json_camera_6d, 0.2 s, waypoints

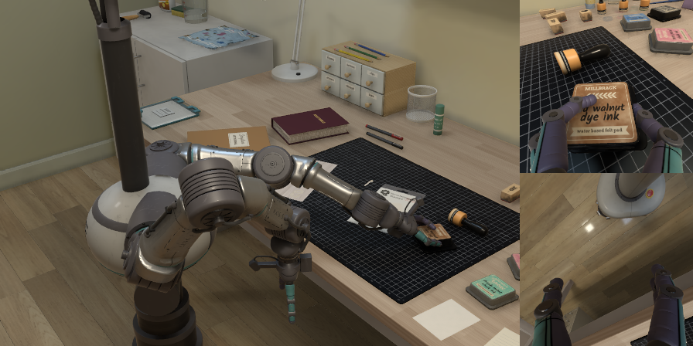R 54 236 1257, 4 88 47, -7 -47 88, 83, tips 0 -50 96, 8 49 97, -8 49 97. L 379 135 1494, 86 35 38, 13 57 -81, 45, tips 0 29 96, 8 -15 95, -8 -39 96. Camera 1627, -4 -88 -47
{"right": {"position": [0.054, 0.236, 1.257], "rotation": [-0.997, 0.067, -0.048, -0.074, -0.470, 0.879], "gripper": 0.083, "thumb": [0.000, -0.050, 0.096], "index": [0.008, 0.049, 0.097], "middle": [-0.008, 0.049, 0.097]}, "left": {"position": [0.379, 0.135, 1.494], "rotation": [0.502, -0.740, -0.447, 0.127, 0.574, -0.809], "gripper": 0.045, "thumb": [0.000, 0.029, 0.096], "index": [0.008, -0.015, 0.095], "middle": [-0.008, -0.039, 0.096]}}

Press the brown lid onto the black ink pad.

{"right": {"position": [0.054, 0.236, 1.257], "rotation": [-0.997, 0.067, -0.048, -0.074, -0.470, 0.879], "gripper": 0.083, "thumb": [0.000, -0.050, 0.096], "index": [0.008, 0.049, 0.097], "middle": [-0.008, 0.049, 0.097]}, "left": {"position": [0.379, 0.140, 1.497], "rotation": [0.510, -0.736, -0.446, 0.126, 0.576, -0.808], "gripper": 0.030, "thumb": [0.000, 0.006, 0.090], "index": [0.008, -0.009, 0.094], "middle": [-0.008, -0.007, 0.093]}}
